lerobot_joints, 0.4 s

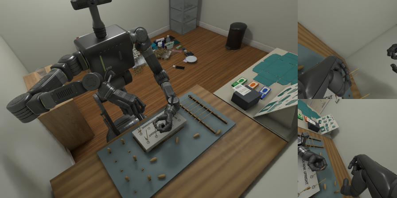R joints 99 53 -80 120 -115 59 -146, 490 -121 297, 33 5 -94, 74 61 29, 19, tips 16 23 106, 17 70 107, 6 44 74, -10 40 66, -21 39 59. L joints 24 13 -28 86 108 -34 10, 503 -49 140, -15 -98 11, -99 14 -3, 0, tips 18 -40 106, 19 -52 108, 6 -45 64, -10 -42 58, -22 -41 52. Torso joints 303. Base. Camera 929 -308 878, -59 35 -72, 60 80 -10
{"right_j1.pos": 98.7, "right_j2.pos": 53.2, "right_j3.pos": -80.0, "right_j4.pos": 120.2, "right_j5.pos": -114.9, "right_j6.pos": 59.0, "right_j7.pos": -146.1, "right_grip.pos": 20, "right_thumb_x.pos": 16.5, "right_thumb_y.pos": 23.1, "right_thumb_z.pos": 106.1, "right_index_x.pos": 17.0, "right_index_y.pos": 70.1, "right_index_z.pos": 107.4, "right_middle_x.pos": 6.2, "right_middle_y.pos": 43.6, "right_middle_z.pos": 74.4, "right_ring_x.pos": -10.1, "right_ring_y.pos": 40.0, "right_ring_z.pos": 65.7, "right_little_x.pos": -21.2, "right_little_y.pos": 39.4, "right_little_z.pos": 59.3, "left_j1.pos": 23.8, "left_j2.pos": 12.7, "left_j3.pos": -28.3, "left_j4.pos": 85.8, "left_j5.pos": 107.9, "left_j6.pos": -34.3, "left_j7.pos": 10.2, "left_grip.pos": 0, "left_thumb_x.pos": 18.0, "left_thumb_y.pos": -39.7, "left_thumb_z.pos": 105.8, "left_index_x.pos": 19.5, "left_index_y.pos": -52.2, "left_index_z.pos": 107.7, "left_middle_x.pos": 6.5, "left_middle_y.pos": -44.8, "left_middle_z.pos": 64.3, "left_ring_x.pos": -10.5, "left_ring_y.pos": -41.6, "left_ring_z.pos": 58.0, "left_little_x.pos": -21.8, "left_little_y.pos": -41.1, "left_little_z.pos": 52.2, "t1.pos": 303.0, "forward.pos": 0.0, "left.pos": 0.0, "turn_left.pos": 0.0}

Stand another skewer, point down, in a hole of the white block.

{"right_j1.pos": 98.7, "right_j2.pos": 53.2, "right_j3.pos": -80.0, "right_j4.pos": 120.2, "right_j5.pos": -114.9, "right_j6.pos": 59.0, "right_j7.pos": -146.1, "right_grip.pos": 20, "right_thumb_x.pos": 16.5, "right_thumb_y.pos": 22.6, "right_thumb_z.pos": 105.9, "right_index_x.pos": 16.2, "right_index_y.pos": 70.2, "right_index_z.pos": 107.4, "right_middle_x.pos": 6.2, "right_middle_y.pos": 43.6, "right_middle_z.pos": 74.3, "right_ring_x.pos": -10.1, "right_ring_y.pos": 40.1, "right_ring_z.pos": 65.5, "right_little_x.pos": -20.9, "right_little_y.pos": 39.5, "right_little_z.pos": 59.3, "left_j1.pos": 25.1, "left_j2.pos": 15.3, "left_j3.pos": -31.2, "left_j4.pos": 86.0, "left_j5.pos": 103.6, "left_j6.pos": -33.0, "left_j7.pos": 13.3, "left_grip.pos": 0, "left_thumb_x.pos": 18.0, "left_thumb_y.pos": -42.6, "left_thumb_z.pos": 104.6, "left_index_x.pos": 19.7, "left_index_y.pos": -49.3, "left_index_z.pos": 106.0, "left_middle_x.pos": 6.5, "left_middle_y.pos": -44.9, "left_middle_z.pos": 64.4, "left_ring_x.pos": -10.6, "left_ring_y.pos": -41.8, "left_ring_z.pos": 57.9, "left_little_x.pos": -21.3, "left_little_y.pos": -40.7, "left_little_z.pos": 52.3, "t1.pos": 303.1, "forward.pos": 0.0, "left.pos": 0.0, "turn_left.pos": 0.0}
